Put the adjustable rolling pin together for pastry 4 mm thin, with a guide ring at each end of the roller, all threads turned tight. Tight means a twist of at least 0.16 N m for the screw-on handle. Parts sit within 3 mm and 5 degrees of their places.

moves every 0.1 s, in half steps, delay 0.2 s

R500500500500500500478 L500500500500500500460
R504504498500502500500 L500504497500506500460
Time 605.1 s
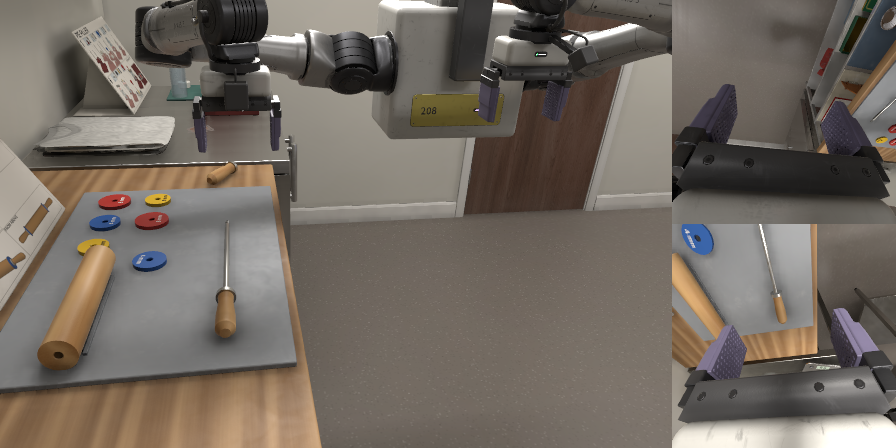C528 R462567437500600500598500518094e418539504 L567554446500600500402500482094e643520473

R511508493500506500500 L499510492500512500460
R521518483500514500500 L498522480500528500500
R534530473500522500500 L497536468500546500500
R548542461500530500500 L497552455500566500462
R561554451500538500500e533482442 L497566445500582500500
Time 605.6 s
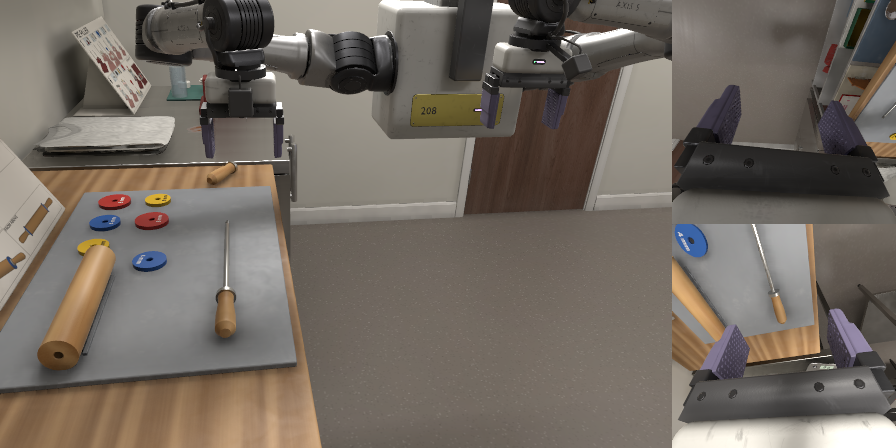C528 R465569435500600500599500511083e419538502 L567557443500600500400500496081e642522472

R570560446500542500500 L496576436500594500500
R573564442498544499500 L497580432500598500500e475554483
R574562441498544499500 L497582432499600502500e475552486
R574564438498542499500 L497580432499600502500e471550488
R575562437498542499500 L499582433497602500500e464550487
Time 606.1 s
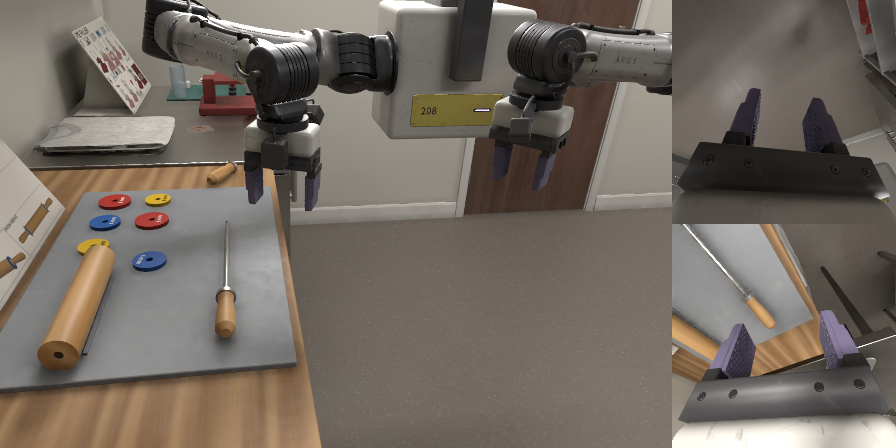C528 R482584422500600500597500476072e428532487 L566575428500600501426500567048e637536468

R573562435498542499500 L499582433497602500500
R572560437500540500500 L499582433497600500500
R570556436500538500500 L498578435500598500500
R564550441498534499500 L498572440500588500500
R554542451498530499500e564514454 L500560452497574500500
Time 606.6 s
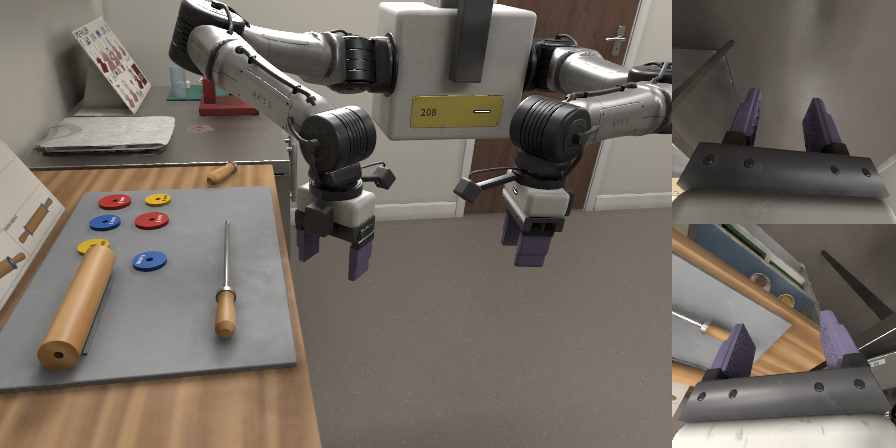C528 R499598408500600501584501446072e446533467 L565594412500600500497500600048e628549465

R537532465498522499500 L500544464497554500500
R523520477499512502500 L500528477497536500500
R510510487499506502500 L500514487499518502500
R505504494
L498500499500502500500
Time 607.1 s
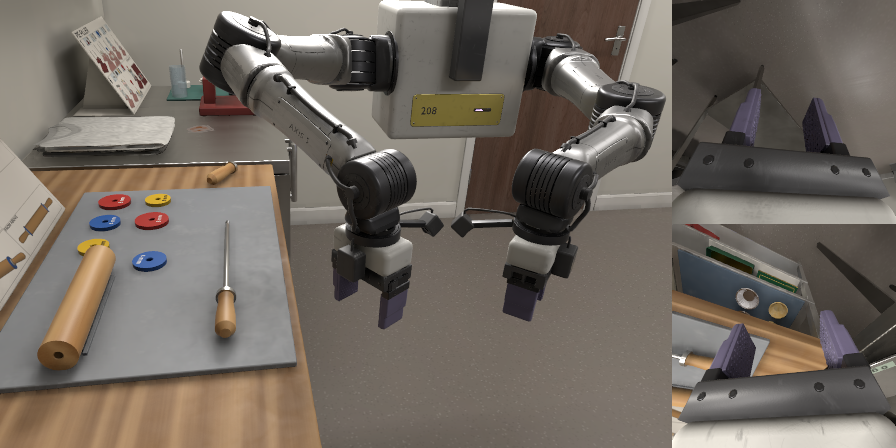C528 R511609396499600500569501428072e461536456 L565609401500600500554500584048e617558464

hold
hold
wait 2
B500500499
B501500493
B504500483
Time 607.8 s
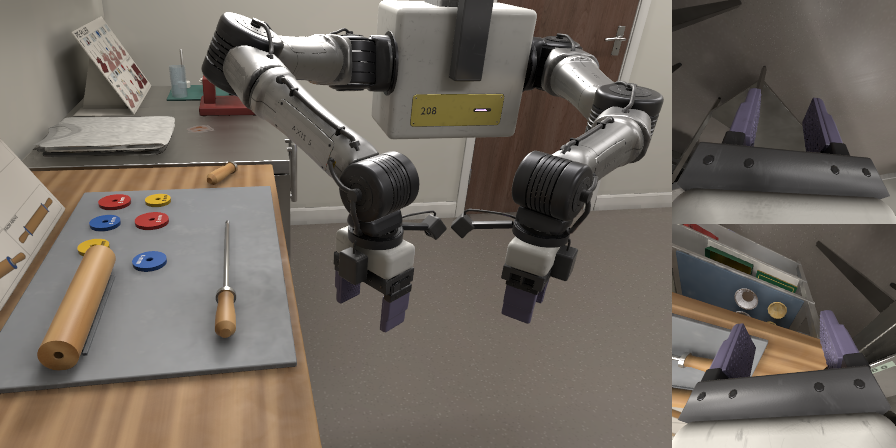C528 R511609396500600500569500427072e462537455 L565609401500600500556500583048e616558464

B507500471
B510500459
R498498499 B512501449
B514501439
B516502431
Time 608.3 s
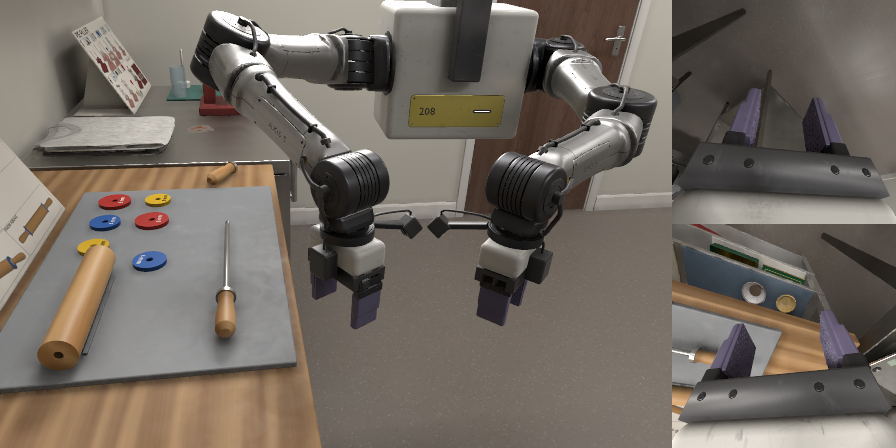C528 R500609398500600500563500422072e455537461 L554609398500600500562500579048e609558458

B518503425
B519504421
B520505418
B519507417
B519508418
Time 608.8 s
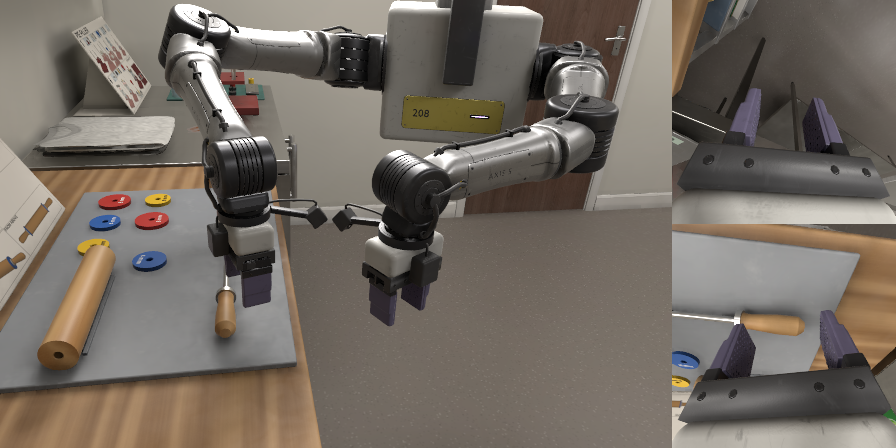C528 R464609409500600500542500409072e436537481 L517609396500600500579500561048e585558441

B517508421
B516508425
B514508431
B512508440
B509508449
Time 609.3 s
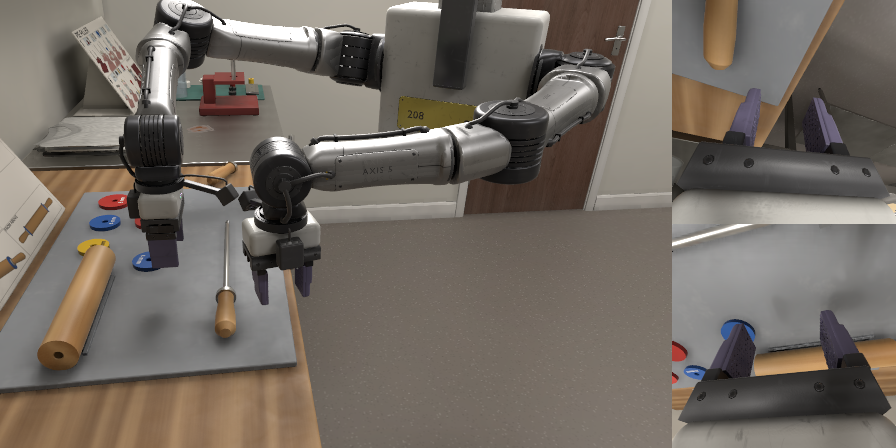C528 R431609433500600500514500401072e425537510 L478609405500600500593500536048e556558429

B507506459
B505504470
B503503482
hold
hold
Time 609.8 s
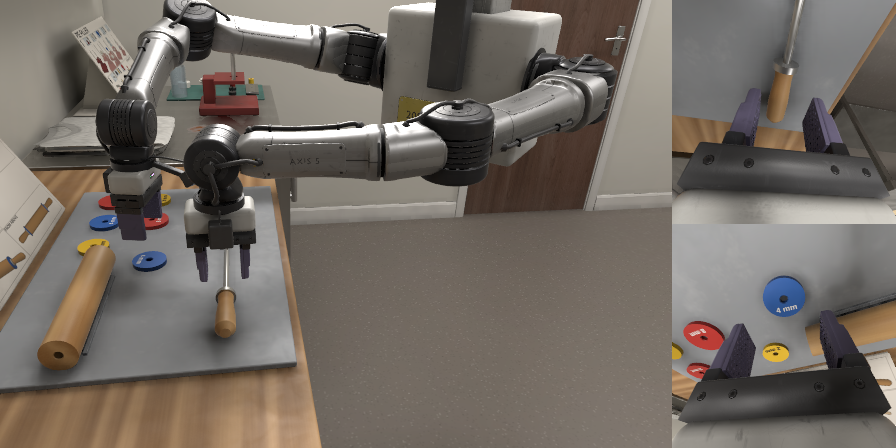C528 R416609452500600500497500400072e423537529 L457609417500600500598500519048e538558426

hold
hold
hold
hold
R502512497 L504512498
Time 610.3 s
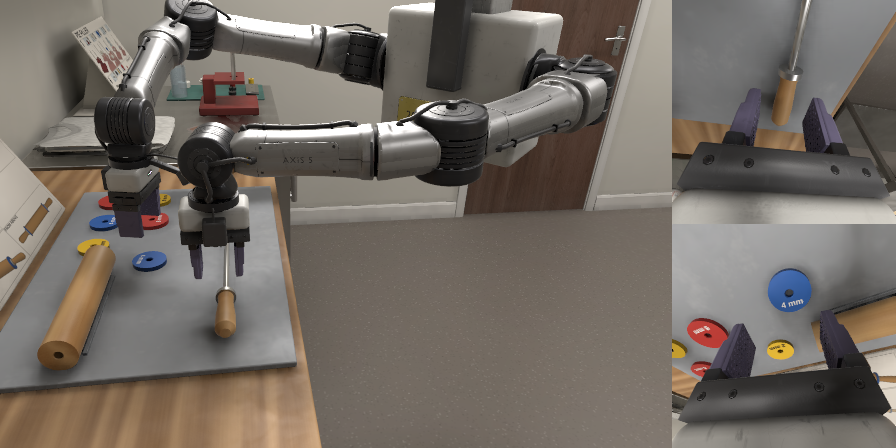C528 R415609453500600500496500400072e423537530 L456609418500600500598500518048e537558426

R505526494 L505526496500502500500
R509546492500498500500 L508546493
R513562490 L509560495500504500500
R510566490 L508564496
R508556493 L504560498500502500482
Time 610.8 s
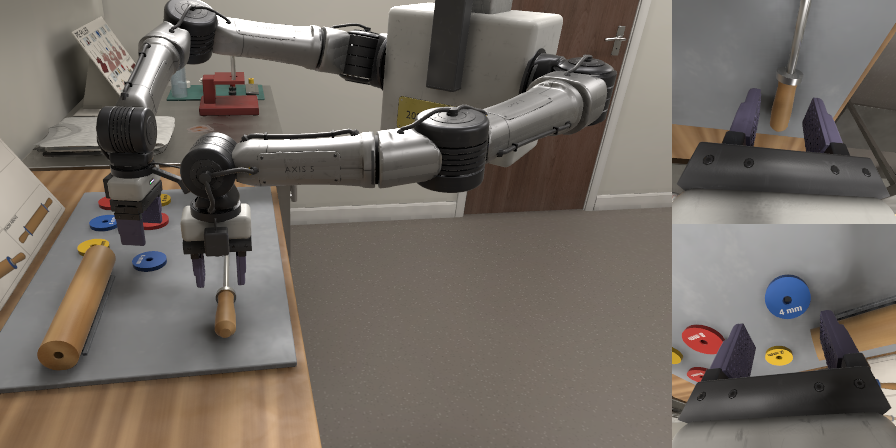C528 R416614452500600500496500400072e423539528 L457614417500600500599500517048e538561425

R502538497e503514490 L501548498500500500500
R500522500 L498536499
L497522500
R500504500 L502518501
L504518505
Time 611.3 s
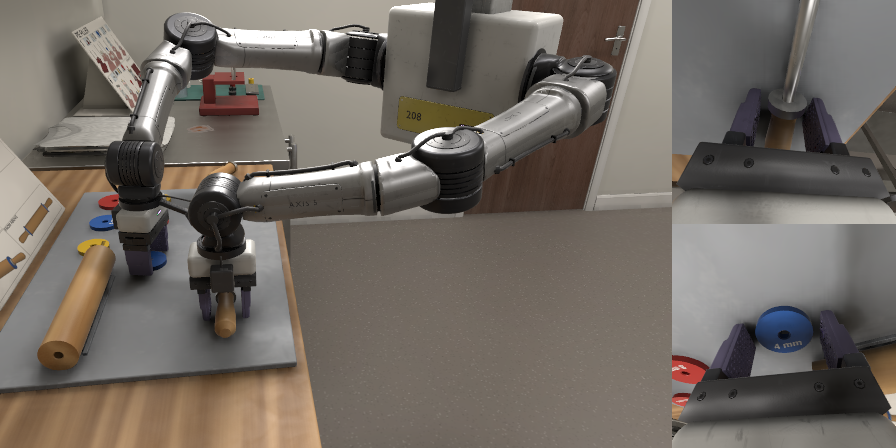C528 R418626451500600500497500400072e424545524 L458627416500600500599500516048e538568427

L502518507
L503518510
hold
hold
hold
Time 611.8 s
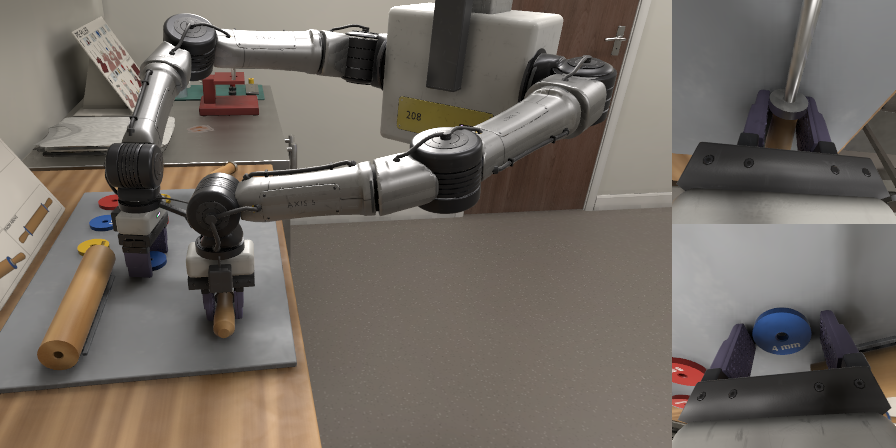C528 R417627450500600500497500400072e424546524 L457627416500600500599500516031e538569427

hold
hold
R502500507
R503502510
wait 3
R502502504500500500460 L503518510500500500490
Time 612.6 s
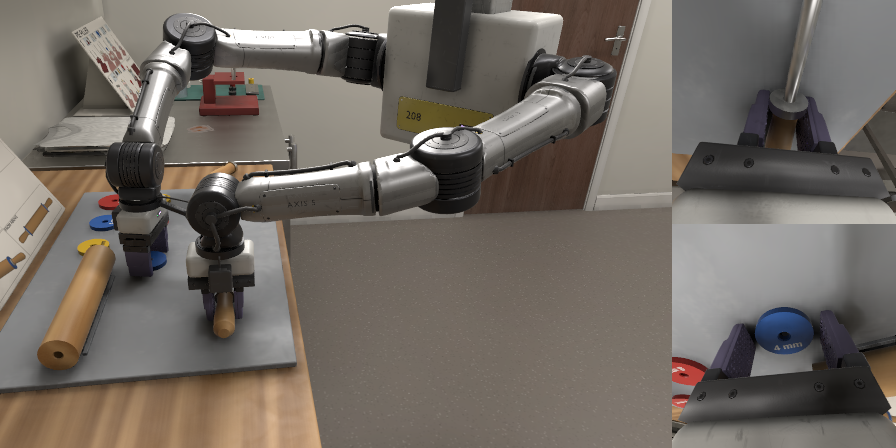C528 R417626451500600500497500400072e424546525 L457627416500600500599500516031e538569427

R502502504500500500460 L503518510500500500490
R502502504500500500460 L503518510500500500490
hold
R502500504501500498460
R501500506501500498460
R502502504500500500490
R502502504500500500490
R502500504500500500490 L501514508
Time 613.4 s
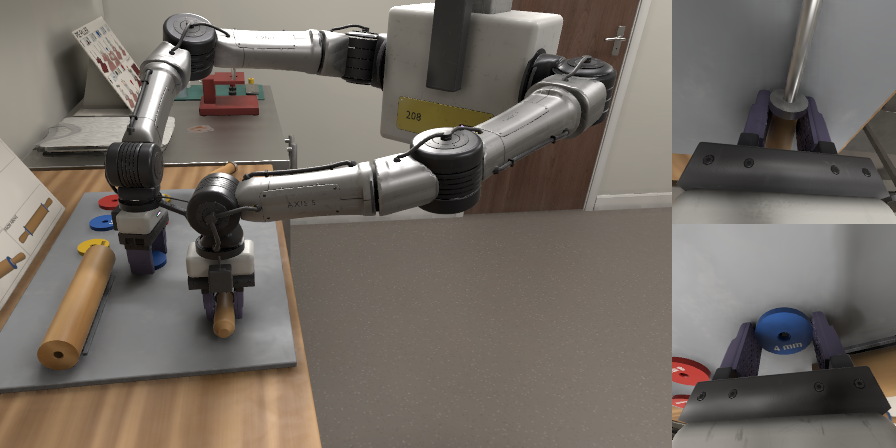C528 R417626450500600500497500400057e424546525 L457627416500600500599500516031e538569427

R501494506 L502500504
R500486503498498499500 L500484500
R502474491496492495500 L501468496499498502500
R501462476490484490500 L500452490496496505500e513466480
R503454457481474482500 L504446482489490514500
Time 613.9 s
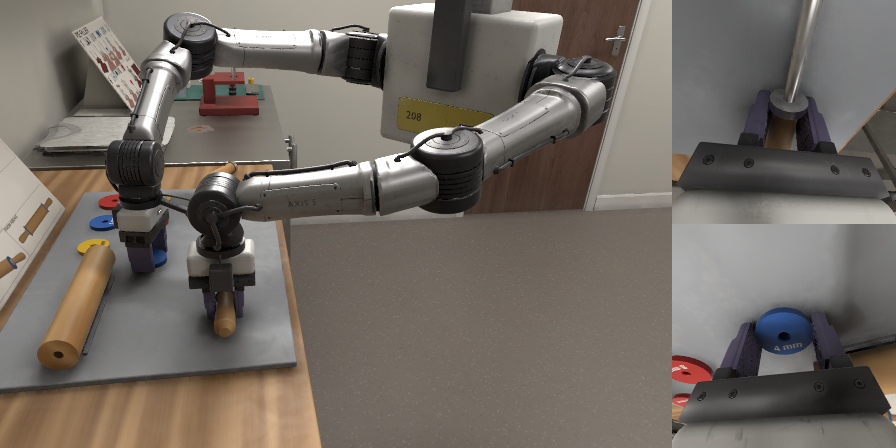C528 R418625451500600500497500400056e424545525 L458626417500600500599500516031e538568427

R506452444470462477500 L507446475482484524500
R507452432458450472500 L515454464473476535500
R502450428449442471500 L518460454467470545500
R496448436440440473500e498544496 L519466444465466559500
R491444450433442476500 L519472436464466566500
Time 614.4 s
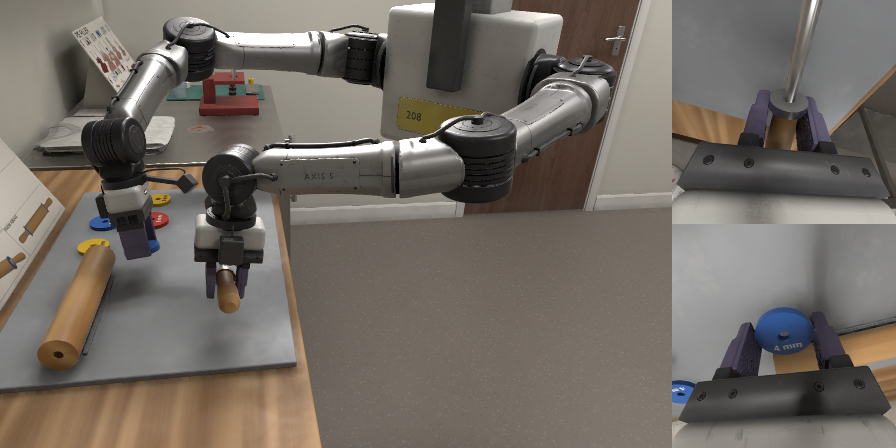C528 R419614440519596482523478405056e423548526 L459614411485598485595518526031e547560416

R483440466426446481500 L520478432468468571500
R477438484421450484500 L520484429469472572500
R469432501419454487500 L520488422472474575500
R466432514419462490500 L520490419474478576500
R467438520427472493500e504550508 L520494416477484576500
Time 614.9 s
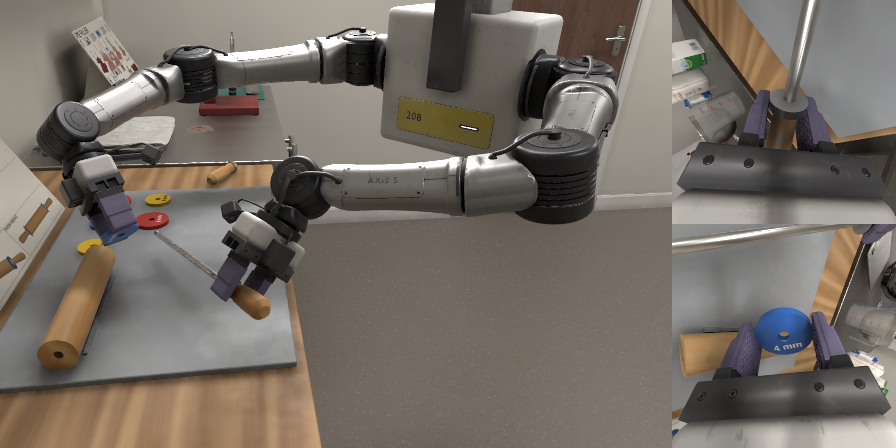C528 R416599428554568450550426455056e423560526 L464607395446567449558574535031e568562403

R470450522438480498500e506546505 L519498421479488572500
R477464520456486498500e508536499 L518502431482492562500
R485476513470492499500e505524496 L516504444485496549500
R494488505 L509502462490498533500
L506500476492498519500
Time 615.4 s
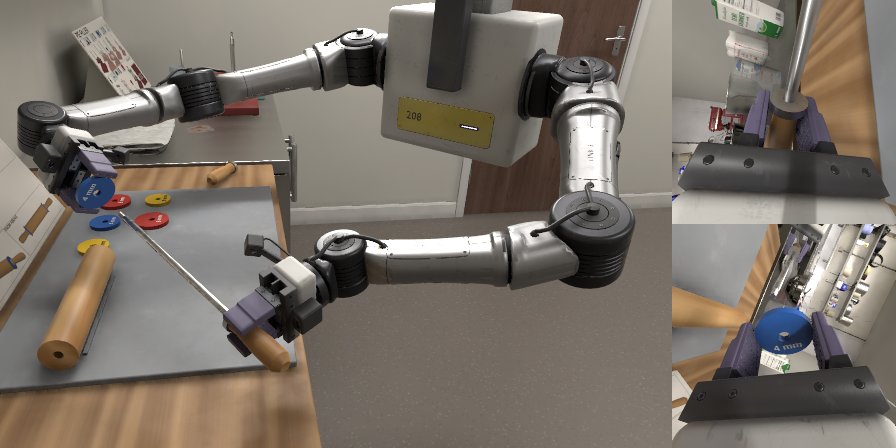C528 R408584433570530436550415516056e424572528 L469606375428514432497597523031e583584403

R500500500500500500500
L500500497500500503500
hold
hold
hold
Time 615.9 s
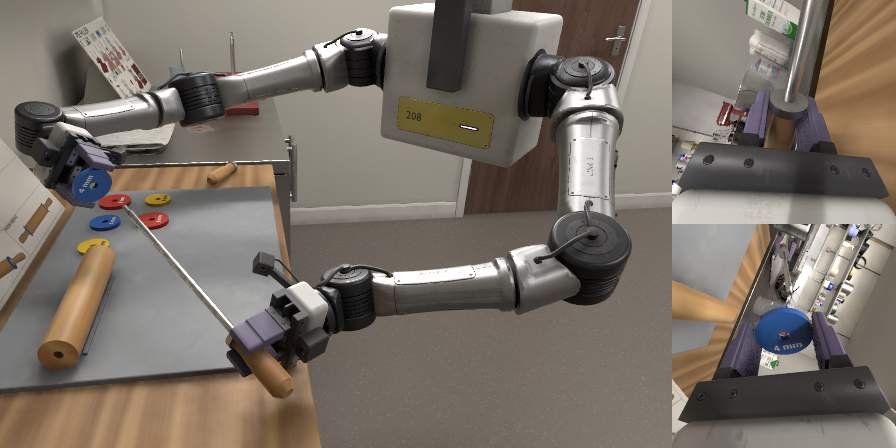C528 R407583434571525435550416522056e424573528 L471607370427498431481597517031e584591405

hold
R500500497
R499500494
R499500494
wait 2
R508500496
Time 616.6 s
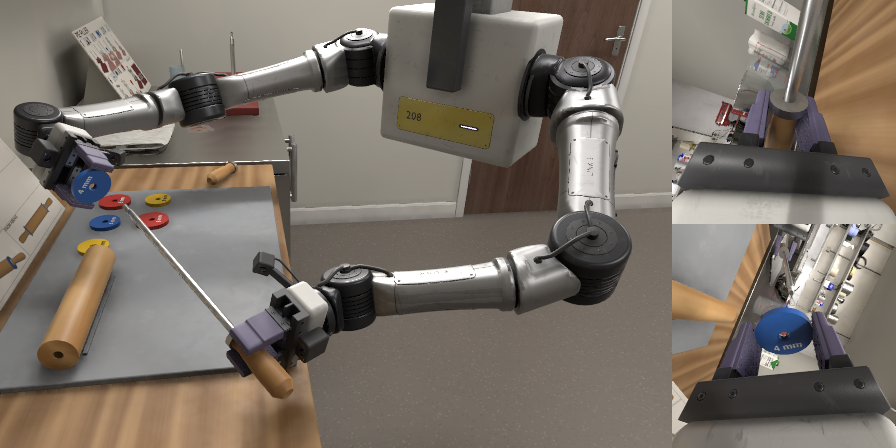C528 R407583433571525435550416522056e425573527 L471607370427499431481597518031e584591405

R519502489499500502500
R534506479499502504500
R546508473499504504500
R551508471498504503500
R546508473498502503500
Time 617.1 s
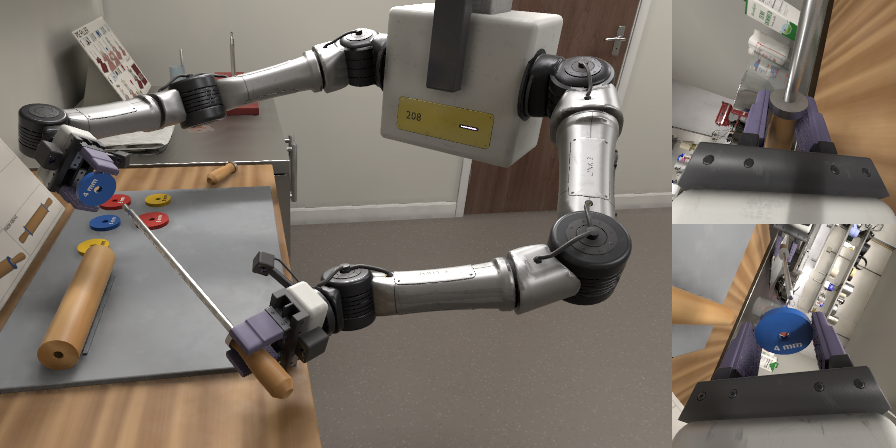C528 R411583431571526434551417522056e425574528 L471607370427499431481597518031e584591405

R537508475
R528506477
R523508477
R524510476
R528512474e505500486
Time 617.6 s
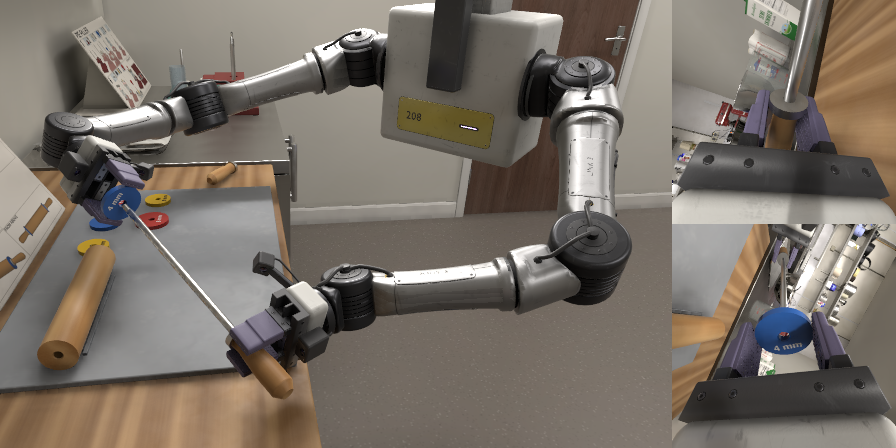C528 R421585424569527433553418522056e426578528 L471607370427499431481597518031e584591405

R531512471
R524508476
R515506484
R508504493
hold
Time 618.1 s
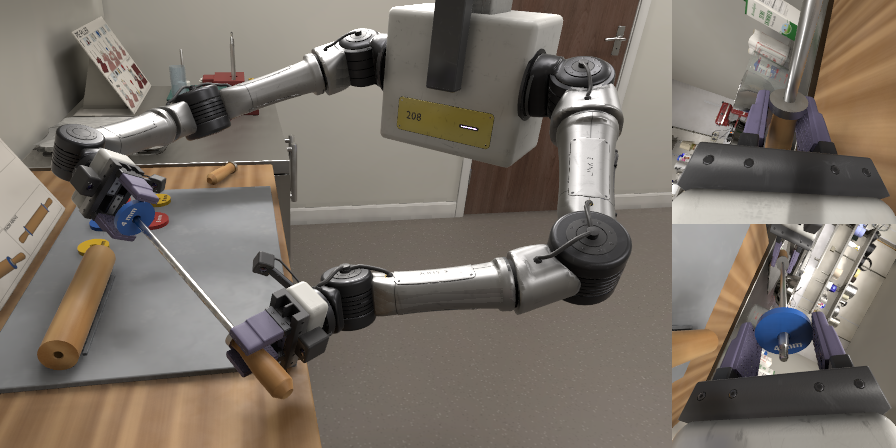C528 R428588418569527433553418522056e427579524 L471607370427499431481597518031e584591405

hold
hold
R498500499500502500516
hold
hold
hold
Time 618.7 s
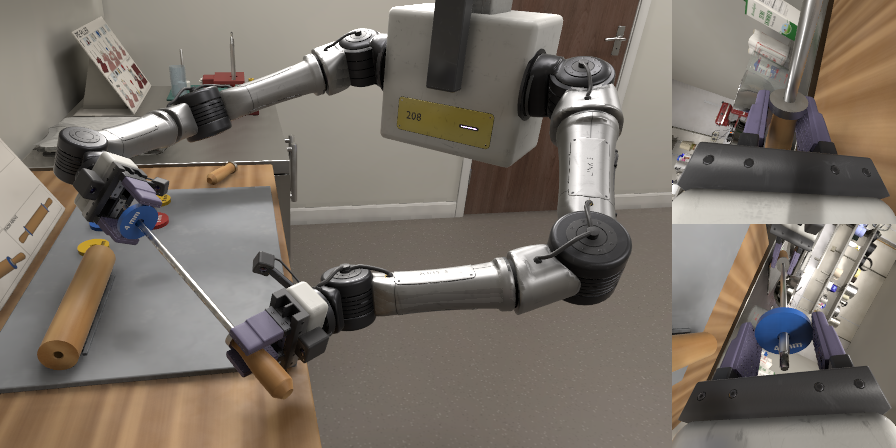C528 R429589417569527433554418522056e428579524 L471607370427499431481597518031e584591405

hold
hold
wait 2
R499498502
R494496505
R485494513
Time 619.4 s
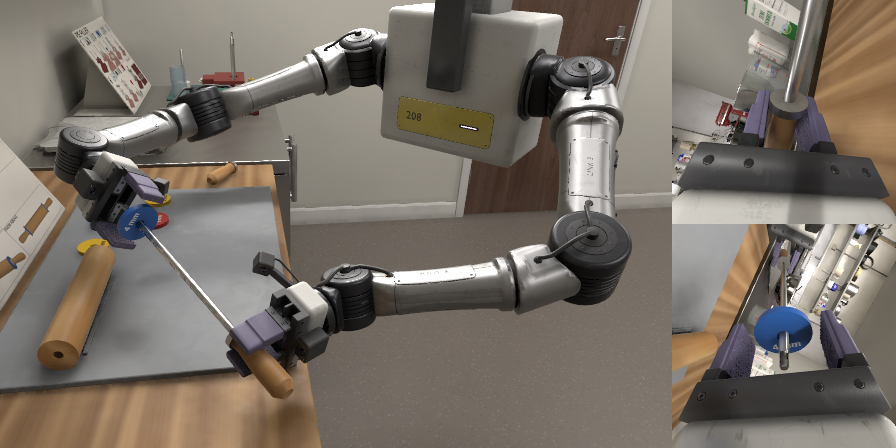C528 R429589417568527432554418522072e428579524 L471607370427499431481597518031e584591405

R474490523
R466488534500500503500
R458486541502498504500
R452492542504498511504
R449504539507500523500
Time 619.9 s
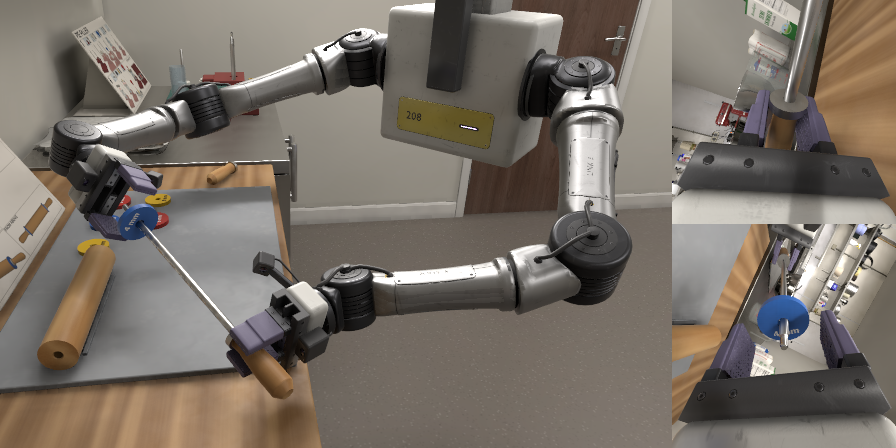C528 R424587421568527432554419522072e426578527 L471607370427499431481597518031e584591405

R451520530513498538500e488462516
R457536520521496552500
R461546505525494562500
R465554493527492569500
R469554484530490569500
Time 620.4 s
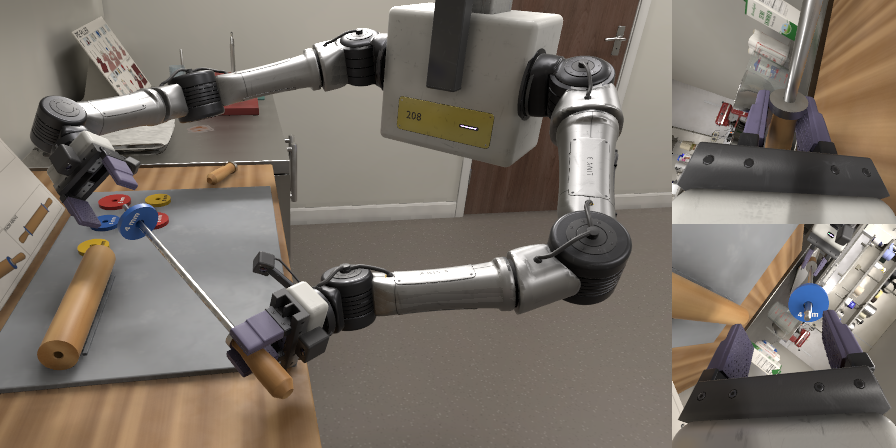C528 R412590430560550437573433516076e423571531 L471607370427499431481597518031e584591405

R472554474531488567500
R478546470529488561500e519466439
R483538469526490551500
R488526476521492539500
R494518482513494525500
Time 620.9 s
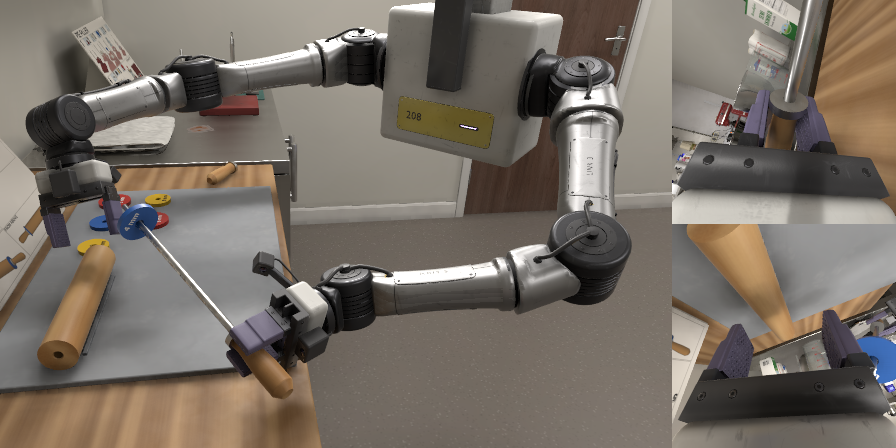C528 R405603426523589459597481513076e426563520 L471607370427499431481597518031e584591405

R497508490507496513500
R498504496504500505500
hold
hold
hold
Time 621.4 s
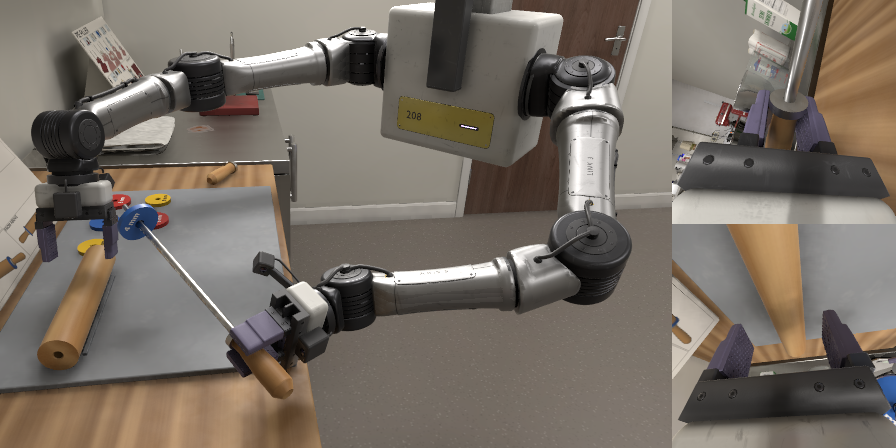C528 R403608422505595470599500517076e430560512 L471607370427499431481597518031e584591406

R501512498
R502524494
R504540488
R504548485
R502550484500498500500
R503542487
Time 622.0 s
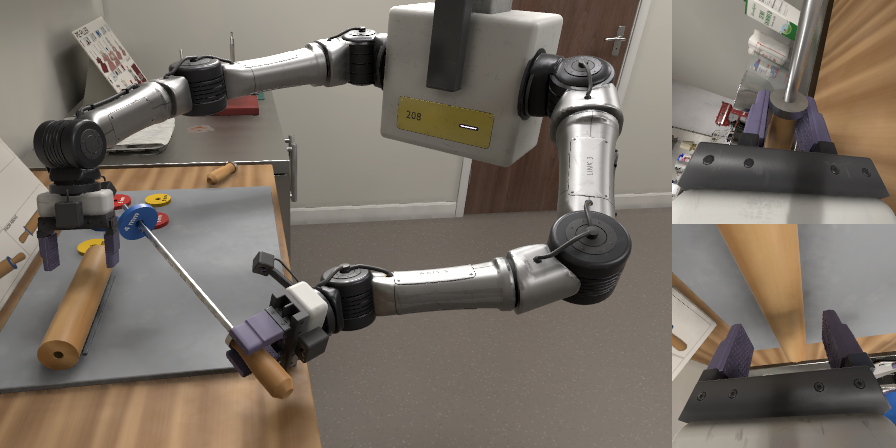C528 R403612421505595470599500517076e431562510 L471607370427499431481597518031e584591406

R501532488
R501524493
R499516494
R501510496
R500506497
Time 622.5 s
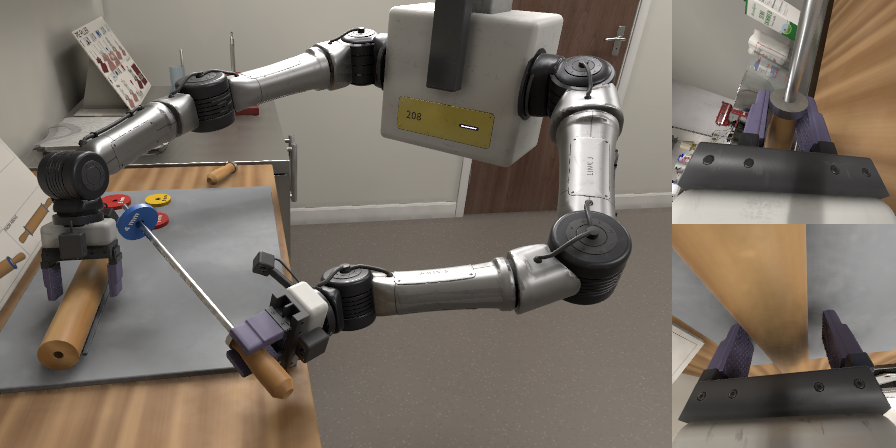C528 R404622418505595470598500517076e435568505 L471607370427499431481597518031e584591406

hold
hold
hold
R500500500500500500460
R500500500500500500460
R500500500500500500460
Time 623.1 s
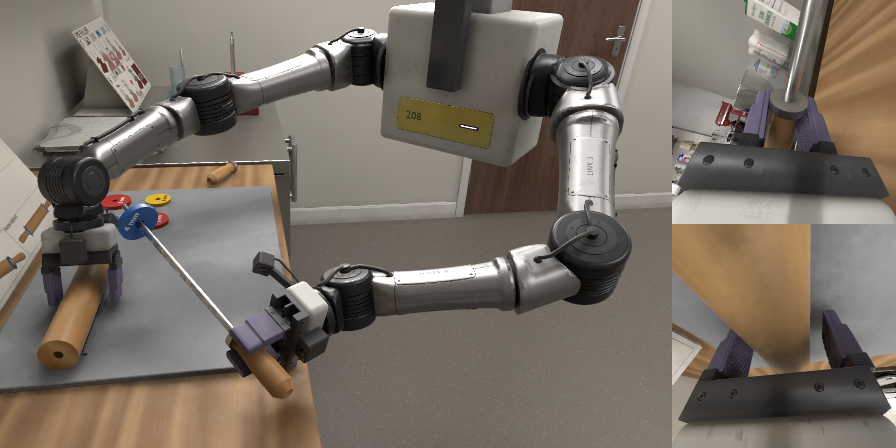C528 R404624417505595470598500517076e435569504 L471607370427499431481597518031e584591406

R500500500500500500460
R500498500500500500460
R500498500500500500460
R498500499500500500460
R498500499500500500490
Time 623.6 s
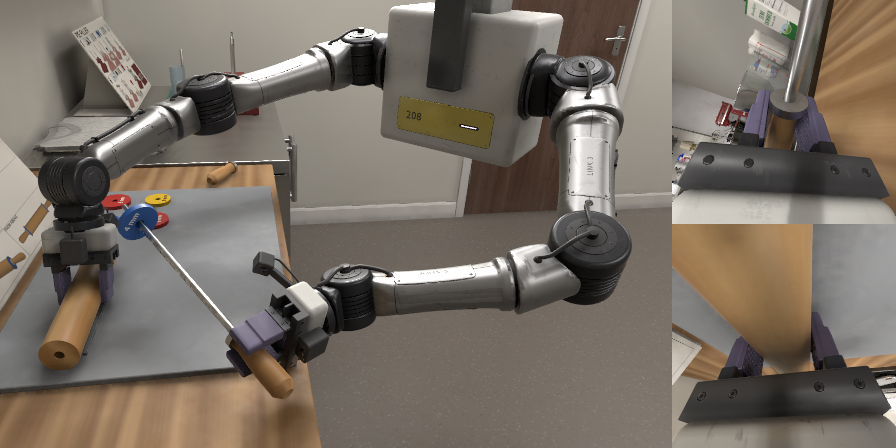C528 R404624417505595470598500517049e435569504 L471607370427499431481597518031e584591406

R500496500500500500490
R500490500500500500490
R499480502
R494466505500498500500
R486452517500492503500
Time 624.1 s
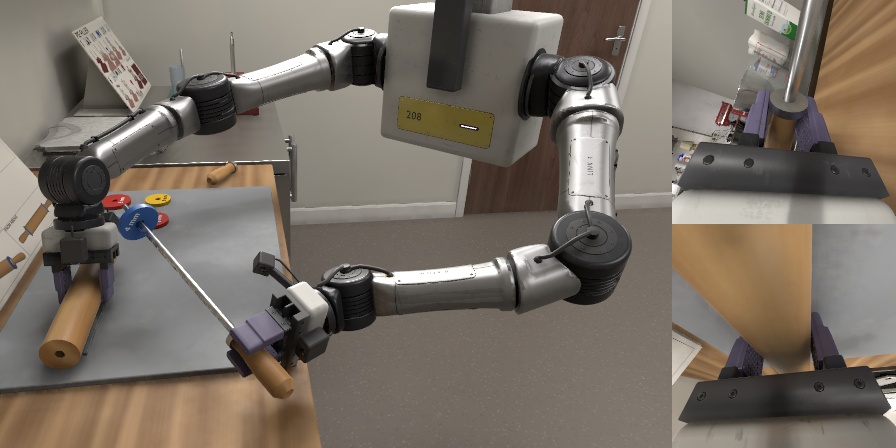C528 R404623417505596471598500517049e435569505 L471607370427499431481597518031e584591406

R481436531502486507500e472460536
R474430546504480511500e466454544
R469426559506474512500
R466424570507470513500
R465422574509468515500
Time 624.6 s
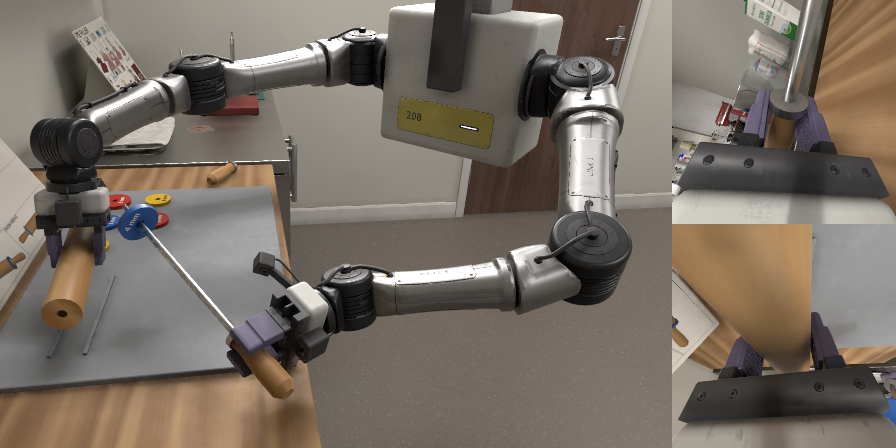C528 R401611423503596473596504526049e430561511 L471607370427499431481597518031e584591405

R468422574509468515500
R471420573510466513500
R474420569510466513500e483458551
R479424562510466513500e489456550
R488436549510472510500
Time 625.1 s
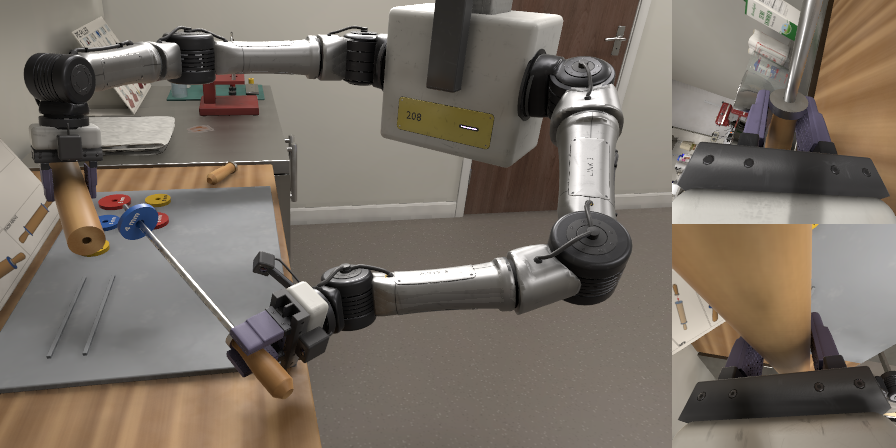C528 R392590444497598482582513556049e423551527 L471607370427499431481597518031e584591405

R500452533509478507500
R509468512506484505500
R515484497503490502500
R514494488
R511500489
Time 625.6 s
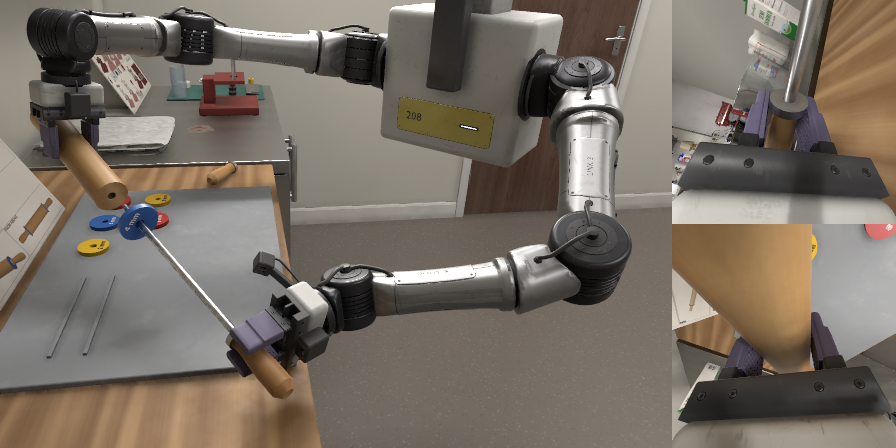C528 R391578453493599488568514572049e421543535 L471607370427499431481597518031e584591405

R506500492
hold
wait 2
R501498496
R506500492499498502500
R511502486
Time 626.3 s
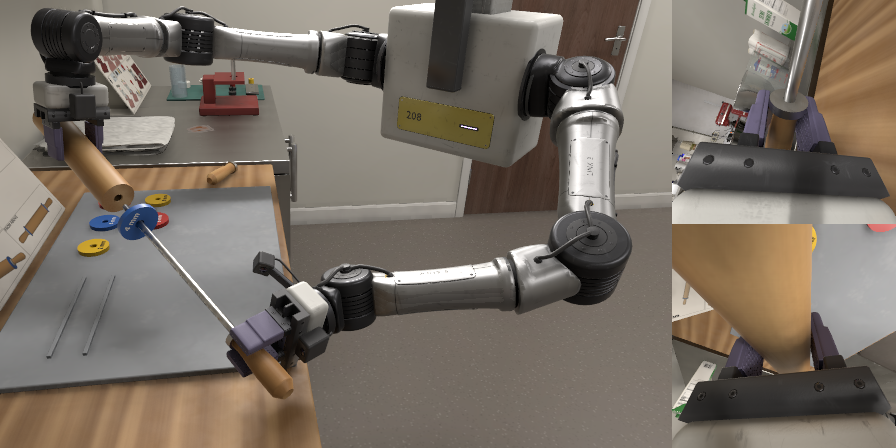C528 R393578451493599488567513573049e421543534 L471607370427499431481597518031e584591405

R516504482
R518506481
R519506479
R524508476
R532510469
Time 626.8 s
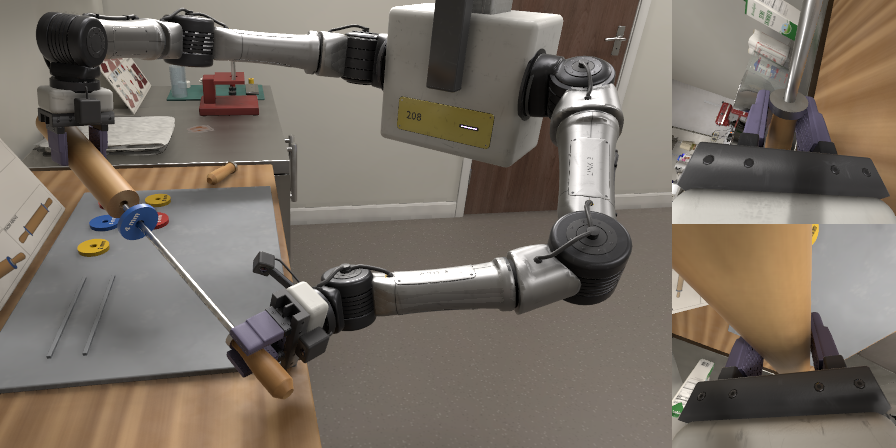C528 R396579448492599488566514574049e422544532 L471607370427499431481597518031e584591405

R541514461
R548516451e514498460
R557520440
R563522435
R568526432
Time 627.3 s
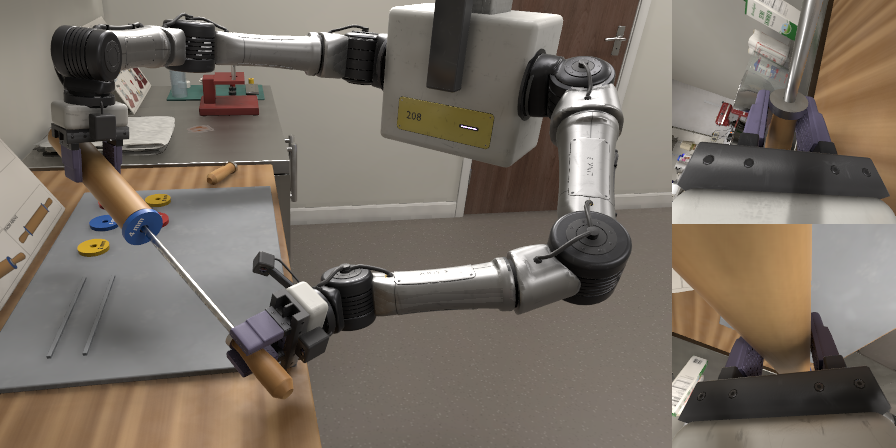C528 R405583439492599488566514574049e424545525 L471607370427499431481597518031e584591405

R568526432
R568526432
R568524432e538508435
R568526432e542506436
R567526433
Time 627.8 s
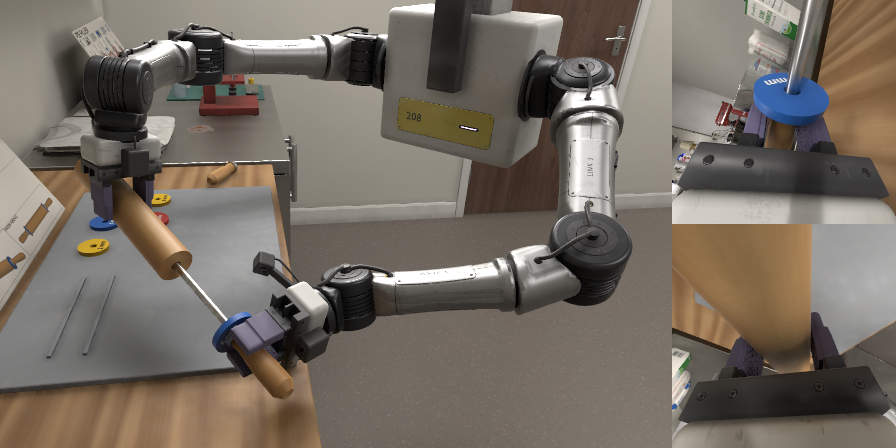C528 R423589422492599488566514574049e431548509 L471607370427499431481597518031e584591405

R561524438
R553518448
R539512459
R526508472
R515504484
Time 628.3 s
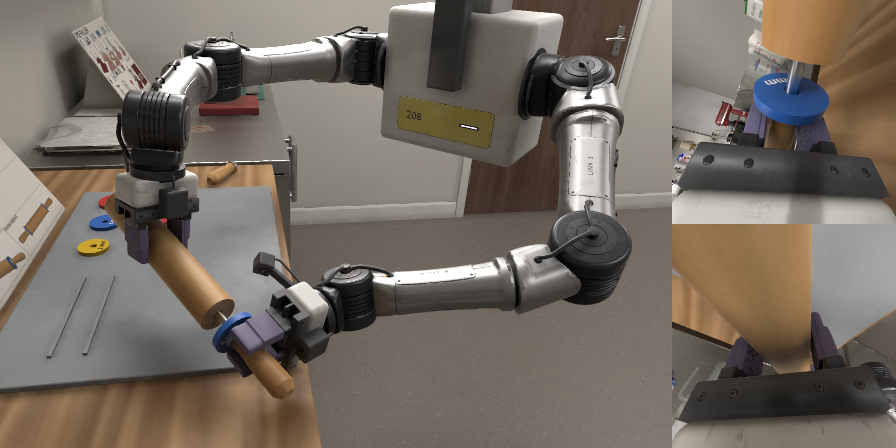C528 R439596406492599488566514574049e443551493 L471607370427499431481597518031e584591406

R507500491
R501498496
R501498498
R501498498
hold
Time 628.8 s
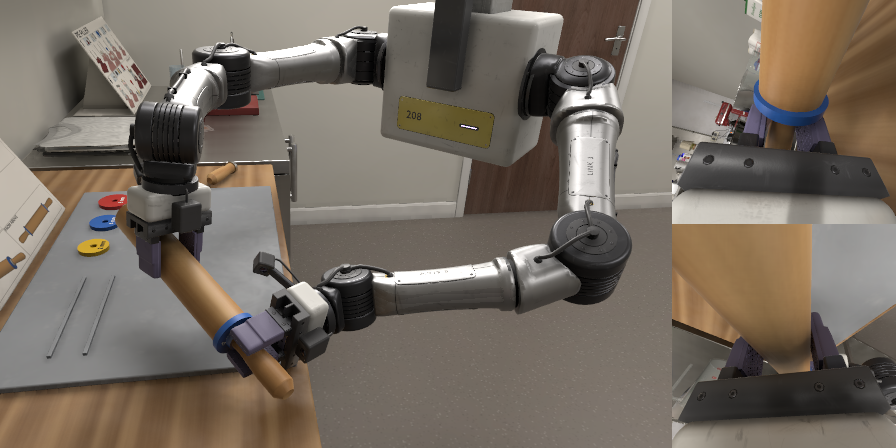C528 R443598402492599488566514574049e447552489 L471607370427499431481597518031e584591406

R501500498500500500527
hold
hold
hold
hold
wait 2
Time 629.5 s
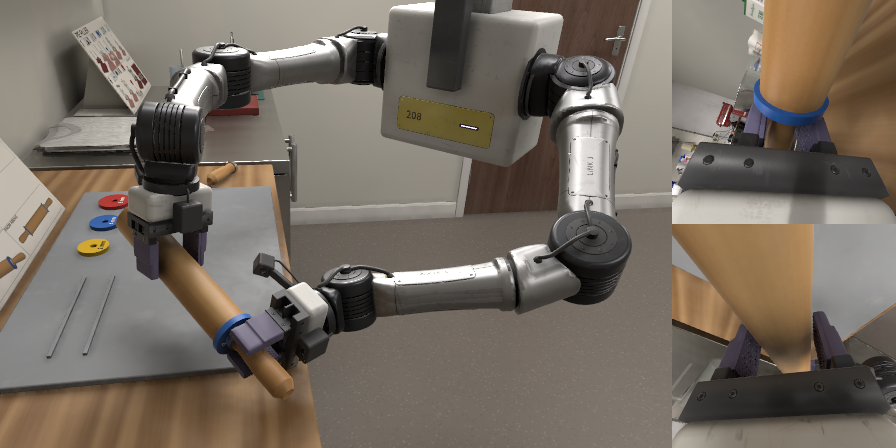C528 R444598402492599488566514574063e447552489 L471607370427499431483597517031e584591405

L498496499502500504500
hold
R498494499
R499484502
R500470503
R501458506
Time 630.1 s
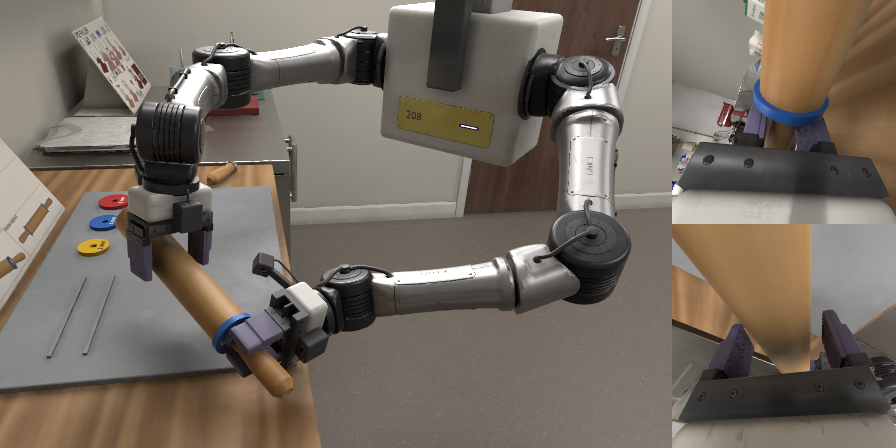C528 R443598402492599488566514574076e447552489 L471607370427498431482597517031e584591406

R497446510e493464509
R491442518500502500496
R475448532500504500500
R458462544501506498500
R436480559502508497500 L500498500
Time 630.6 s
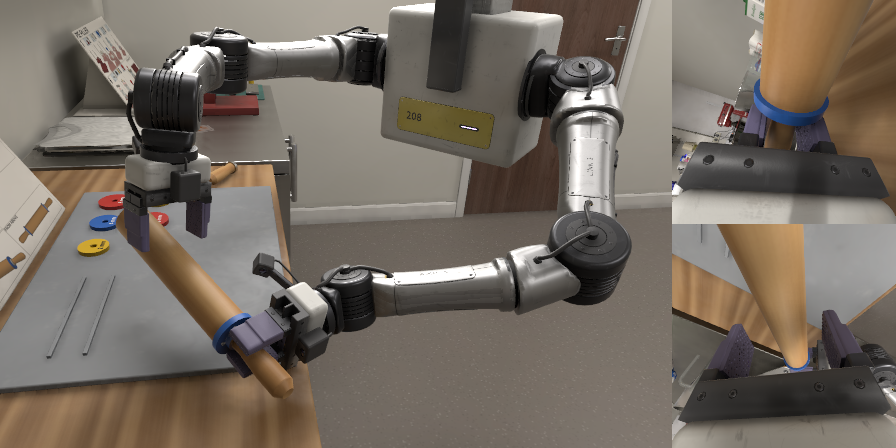C528 R443587404492599488567514573076e445545492 L471607370427498431482597517031e584591405

R422494571502508497500
R412504581504510495500
R412512586504512495500e450506578
R414518588504512495500e455506581
R417522590504512498500e459508582
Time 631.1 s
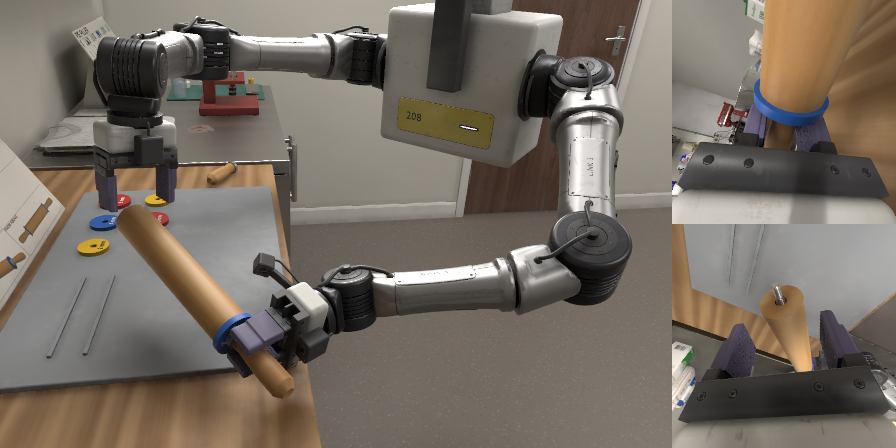C528 R429582418493599490571512569072e433544506 L471607370427498431482597517031e584591405

R422528594505512496500e464512579
R426532595505512496500
R431538596504512495500
R435540596502514497500
R440546600504514498500
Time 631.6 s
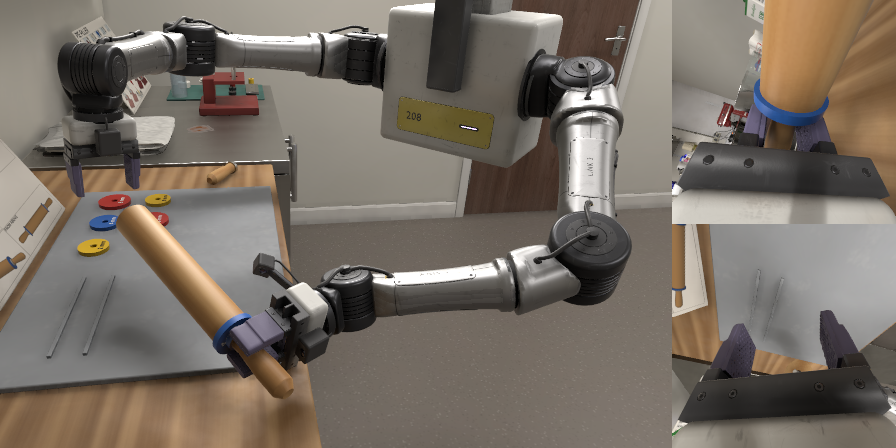C528 R406588444496600494579507561072e423547527 L471607370427498431482597517031e584591405

R445552599504512498500
R449554598505512496500e490518578
R455554594504512495500e493514571
R463548580502510497500
R472542565503508500500
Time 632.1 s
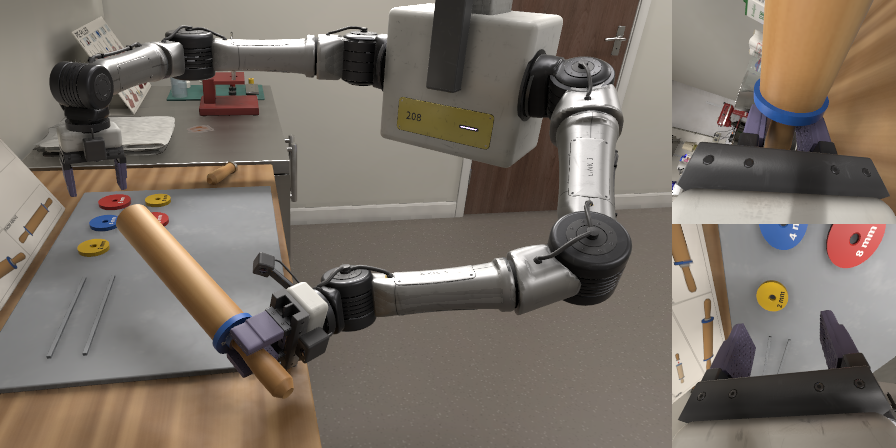C528 R392599467498600497585503552072e418553548 L471607370427498431482597517031e584591405

R481526544503506500500
R488516526
R494506511500502500500
hold
hold
